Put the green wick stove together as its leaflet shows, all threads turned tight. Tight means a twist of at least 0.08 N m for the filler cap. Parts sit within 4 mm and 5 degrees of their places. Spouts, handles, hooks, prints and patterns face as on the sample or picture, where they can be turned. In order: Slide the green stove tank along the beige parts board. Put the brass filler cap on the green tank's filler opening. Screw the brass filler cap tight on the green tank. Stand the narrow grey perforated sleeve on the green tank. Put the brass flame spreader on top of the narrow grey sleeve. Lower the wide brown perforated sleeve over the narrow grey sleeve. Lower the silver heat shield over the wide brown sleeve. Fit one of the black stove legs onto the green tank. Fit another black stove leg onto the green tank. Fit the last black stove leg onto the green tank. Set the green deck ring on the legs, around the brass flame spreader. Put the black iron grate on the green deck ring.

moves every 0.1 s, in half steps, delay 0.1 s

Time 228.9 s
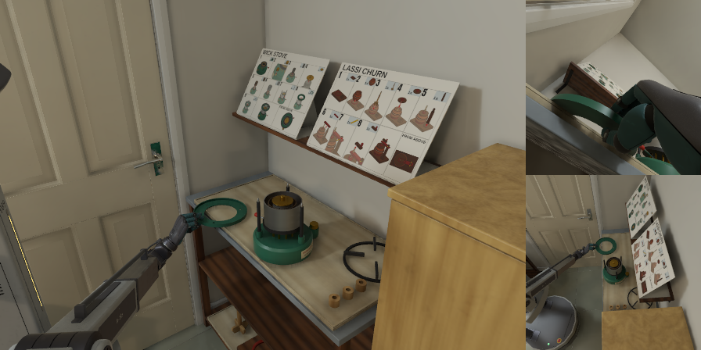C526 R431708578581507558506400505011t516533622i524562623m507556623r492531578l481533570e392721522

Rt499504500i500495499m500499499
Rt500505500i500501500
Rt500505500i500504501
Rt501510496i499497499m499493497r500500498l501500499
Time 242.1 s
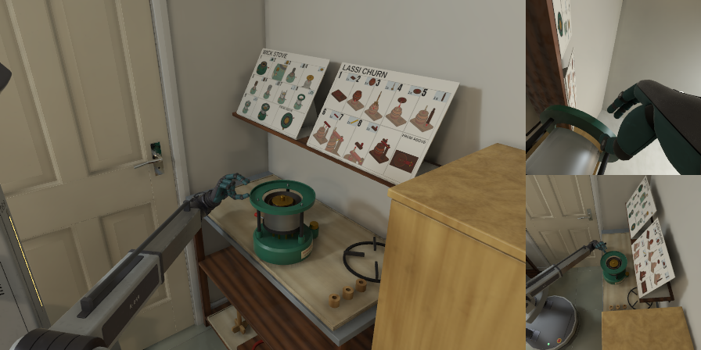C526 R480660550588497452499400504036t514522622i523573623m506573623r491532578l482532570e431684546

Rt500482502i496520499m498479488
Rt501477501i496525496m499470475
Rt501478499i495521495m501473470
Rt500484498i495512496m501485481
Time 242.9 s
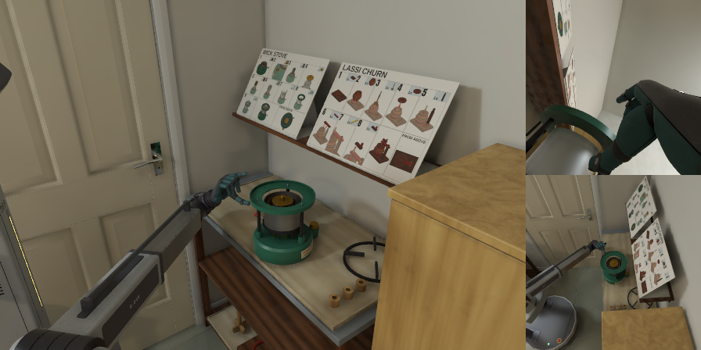C526 R480660550588497452499400504065t515491622i516604618m506537590r491532578l482532570e431684546

R506488502504486504500t500507500i500494502
R508476504508474508500t500510500i500491503
R510466504512464512500t500511500i500490503
R516460502514456516500t500511500i499490502
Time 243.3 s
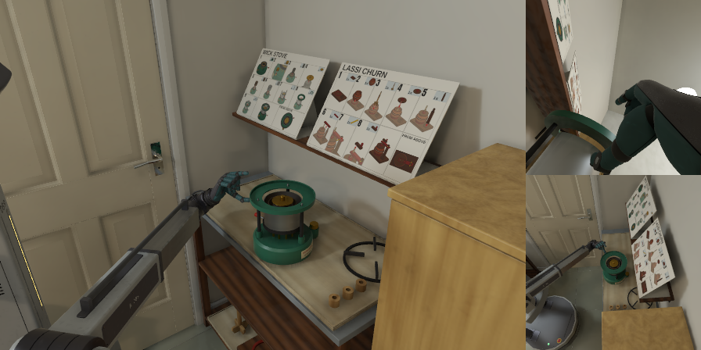C526 R481657552592501461502400501055t515497622i516598620m506537587r491532578l482532570e429680543

R522454502514448520500t500511500i499490502
R526452498512444522500t500510500i500489501
R530450495510444524500t500507500i500489501
R538452491508444526500t500506500i500489500
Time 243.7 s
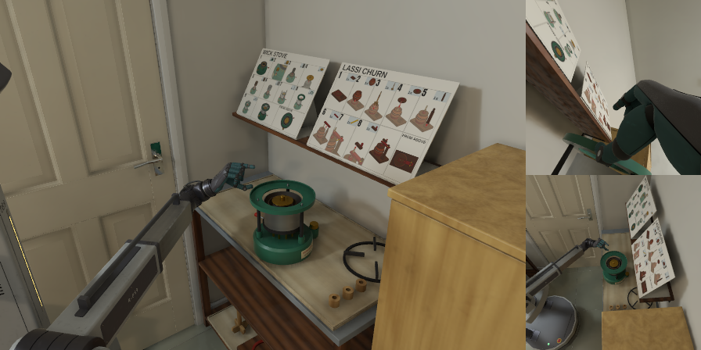C526 R486648554598517497517402495036t515510622i515585623m506537587r491532578l482532570e427665528

R544456487506442528500t500504500i500489500
R552458479502442528500t500505500i500492500
R563460471499444530500t500506500i500495500
R571466461495448530500t500507500i500496500
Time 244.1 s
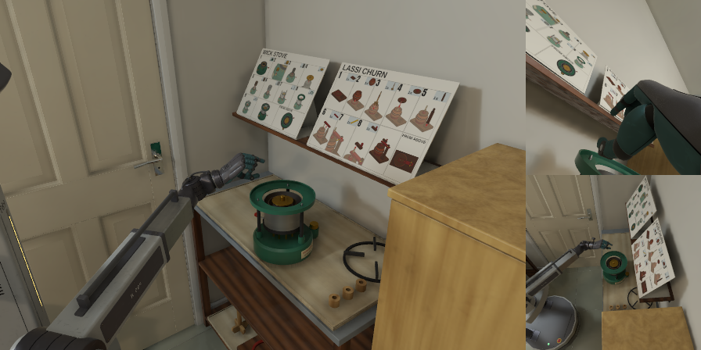C526 R494640553586537537538408503023t515517622i515572623m506537587r491532578l482532570e435649506

R577474451494454528500t500507500
R581482445494460526500t500501499i500494499
R583490441492470524500t500500499i500499500
R583496437492478520500t500503500
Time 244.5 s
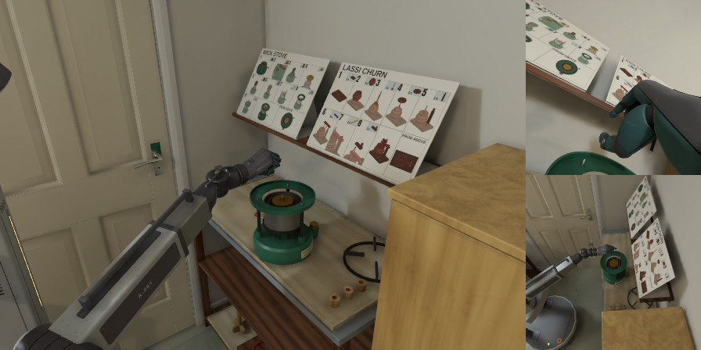C526 R508635545559555560554419522013t515524622i515567623m506537587r491532578l482532570e455636484

R585504435492486520500t500506499i500497499m500499499r500499499
R587514434490492520500t501514497i501487498m501498496r500499496l501500497
R585524433490498520500t500501500i500502500m501500500r500500499l501500501
R583530435492504520500t500501500i500501500l501500501
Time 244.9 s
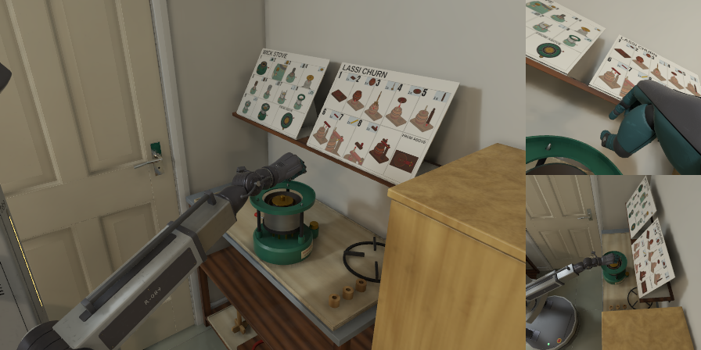C526 R523636533544565562561428533008t515527621i515565622m506536587r491531578l482532570e475630469

R581538437492508522500t499495502i499508501m500501502r500500501l500501502
R581544439492512522500t500497501
R579548443492518522500
R577552445494522524500
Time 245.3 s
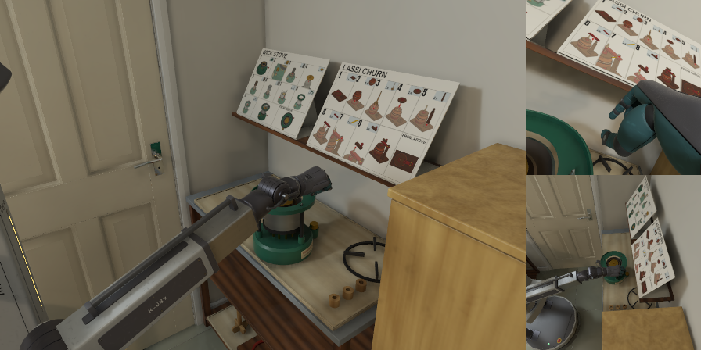C526 R543645518534576555574442534008t515528622i515567623m507536587r491532578l482532570e490630461

R575558449496524526500
R575564451498528528500
R575568455499530532500
R575570459501530534500
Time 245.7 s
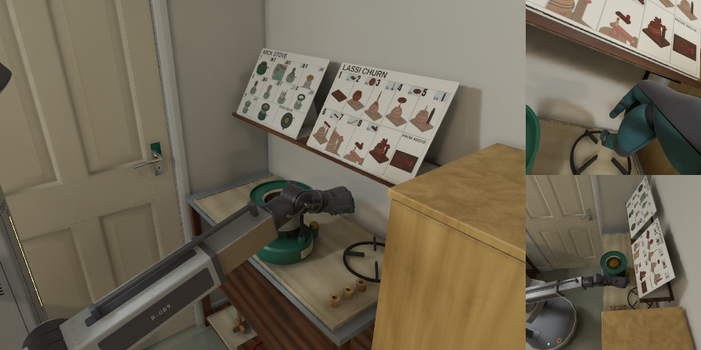C526 R559658506527584548589459522010t515527622i515568623m507536587r491531578l482533570e502633458

R573574463505530534500
R571578469509530536500
R568582473511528536500
R562580479513524532500
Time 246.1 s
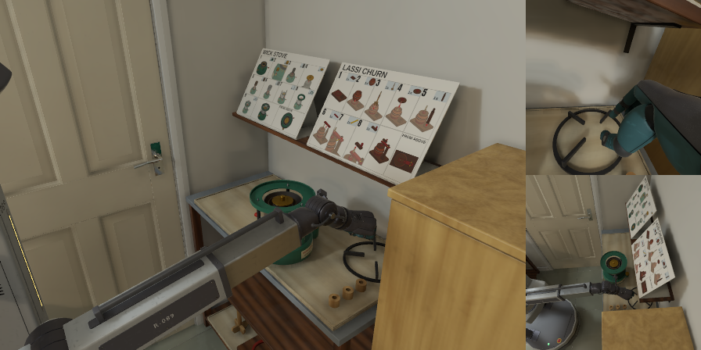C526 R573675499515587547599484499010t515527622i515568623m507536587r491531578l482533570e518640458

R552574487514520526500
R538566495512516520500
R524550500508510512500
R514534504504504504500
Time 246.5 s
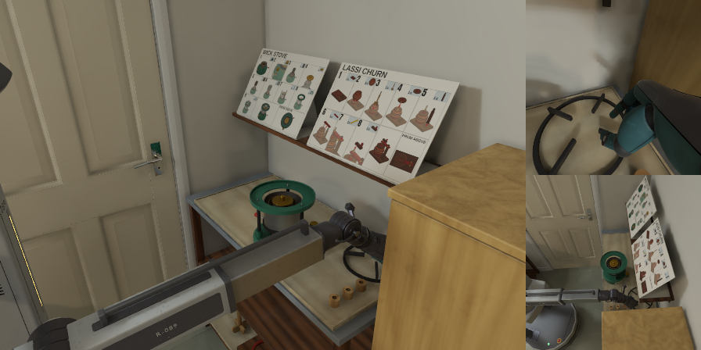C526 R584691496505584554599505484010t515527622i515568623m507536587r491531578l482533570e532650458

R506516504502502500500
hold
R500500498
hold
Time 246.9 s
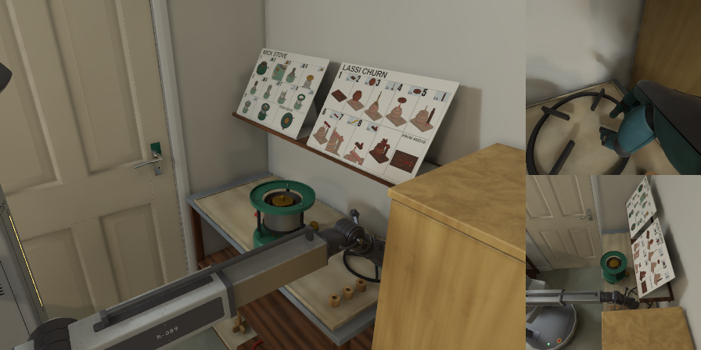C526 R586696497504583556598507481010t515527622i515568623m507536587r491531578l482533570e534654458

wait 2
R500500500
hold
R500500498
R500500498
hold
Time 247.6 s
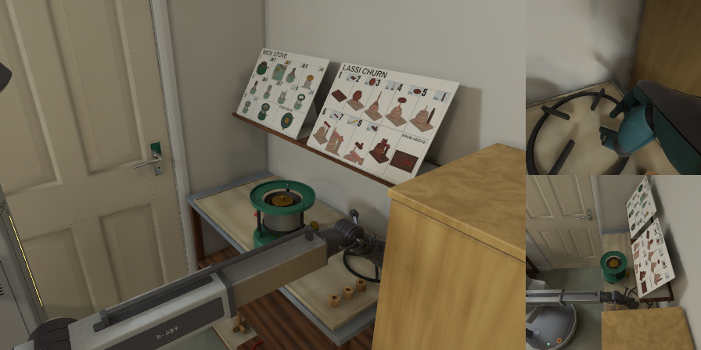C526 R586696497504583555598507481010t515527622i515568623m507536587r491531578l482533570e534654458

hold
R502514504
R502528508500500502500
R502532510
R502528510
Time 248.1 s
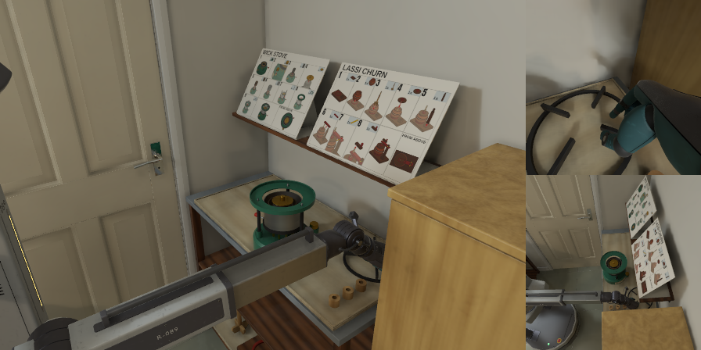C526 R586699498504583555598508481010t515527622i515568623m507536587r491531578l482533570e534657459

R502526510
R504522508
R504512502
R502504500
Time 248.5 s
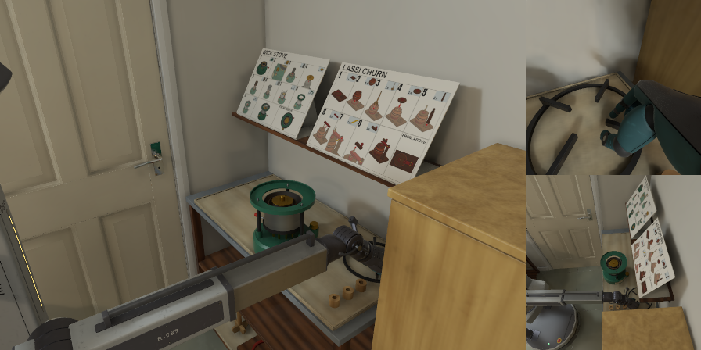C526 R586705500504583555598508481010t515527622i515568623m507536587r491531578l482533570e535661462

R500500498
hold
Rt500502500
Rt500506500i500497500
hold
Rt500505500i501496500
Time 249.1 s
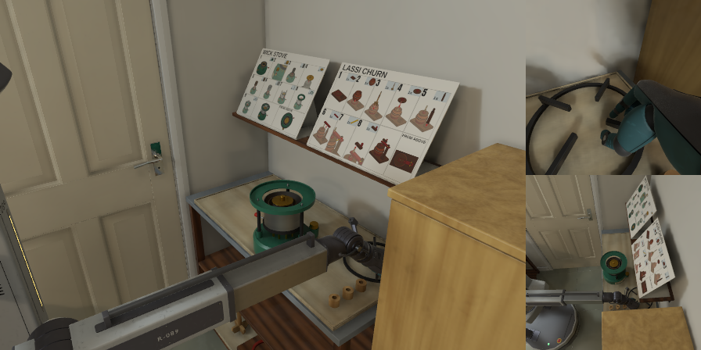C526 R586705500504583555598508481008t515529622i515567623m507536587r491531578l482533570e535662462

Rt500504500i501496499
Rt500504500i501495499
Ri500498500
Rt500503500i499503501
